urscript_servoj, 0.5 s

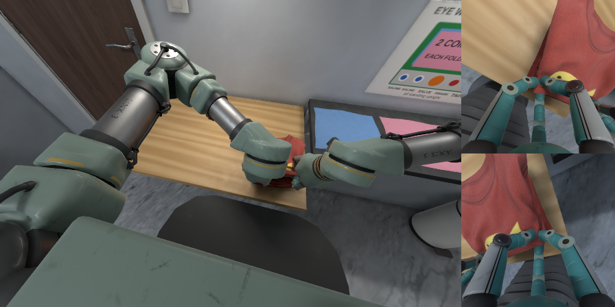R joints 100 36 -114 142 -151 89 47, 402 -128 884, 39 10 -92, -70 -61 -36, 5, tips 0 -11 145, 6 4 147, -11 8 144. L joints 94 8 -104 131 -152 112 66, 383 3 884, 40 2 -91, 85 -38 37, 4, tips 0 12 145, 5 -3 146, -13 -4 145. Torso joints 324. Base. Camera 97 17 1350, 57 15 -81, 25 -97 0
servoj([1.7468, 0.6358, -1.9934, 2.4837, -2.6288, 1.5564, 0.8253]) # right
rq_move(246) # right
set_thumb([0.000, -0.011, 0.145]) # right
set_index([0.006, 0.004, 0.147]) # right
set_middle([-0.011, 0.008, 0.144]) # right
servoj([1.6410, 0.1483, -1.8190, 2.2943, -2.6536, 1.9531, 1.1600]) # left
rq_move(247) # left
set_thumb([0.000, 0.012, 0.145]) # left
set_index([0.005, -0.003, 0.146]) # left
set_middle([-0.013, -0.004, 0.145]) # left
set_torso([0.324])
set_base([0.000, 0.000, 0.0000])

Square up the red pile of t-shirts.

servoj([1.7645, 0.6440, -1.9664, 2.4602, -2.5079, 1.5350, 0.7749]) # right
rq_move(152) # right
set_thumb([0.000, -0.036, 0.147]) # right
set_index([0.031, 0.018, 0.147]) # right
set_middle([-0.032, 0.019, 0.147]) # right
servoj([1.6312, 0.1753, -1.7693, 2.2822, -2.5753, 1.9338, 1.1210]) # left
rq_move(152) # left
set_thumb([0.000, 0.036, 0.147]) # left
set_index([0.032, -0.018, 0.147]) # left
set_middle([-0.031, -0.018, 0.147]) # left
set_base([0.000, 0.000, -0.0003])
